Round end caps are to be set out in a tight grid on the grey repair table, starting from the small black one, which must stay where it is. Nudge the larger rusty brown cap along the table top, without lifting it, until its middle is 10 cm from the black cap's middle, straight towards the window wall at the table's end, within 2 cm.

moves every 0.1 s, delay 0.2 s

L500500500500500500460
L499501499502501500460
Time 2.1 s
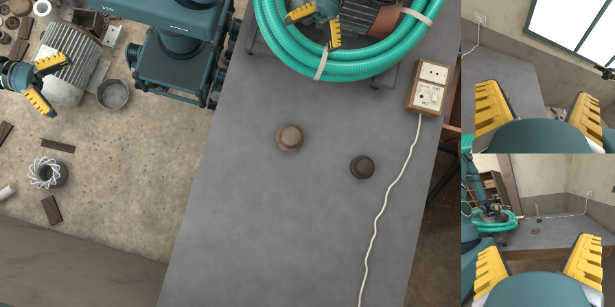C582 R409706316597507478478496402087e361635377 L551716349453507412414475544087e556630386

L499503497505501499460
L497505493510502498460
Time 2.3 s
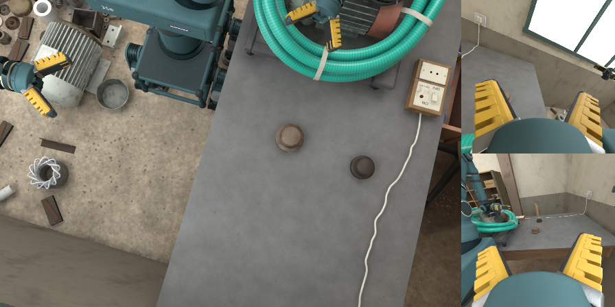C582 R409706316597507478478496402087e361635377 L551716349452508412414474545085e556630386

L495508489516504498460
L493512484522505497460
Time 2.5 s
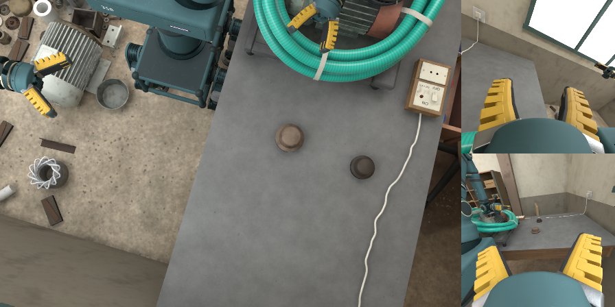C582 R409706316597507478478496402087e361635377 L551717348451514414414473544049e554628385

L492514481526506495460
L491516480529505494470
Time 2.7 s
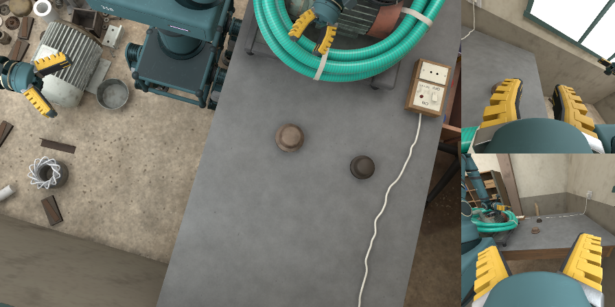C582 R409706316597507478478496402087e361635377 L549719345448527419416468543031e550625384

L491517479530504494500
L490518479529504494500
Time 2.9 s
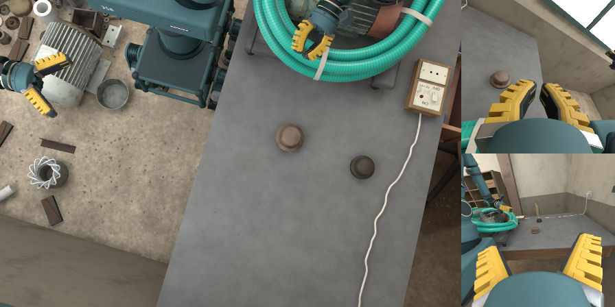C582 R409706316597507478478496402087e361635377 L547723340447545429416463539000e544621383

L489518479529504494500
L488521477529502493500
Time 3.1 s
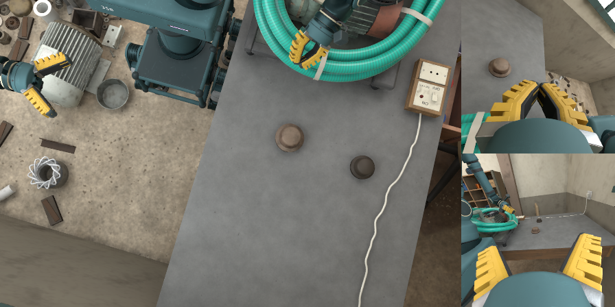C582 R409706316597507478478496402087e361635377 L545727336447561441416458533000e541620381

L488523475529501492500
L488528473527499491500
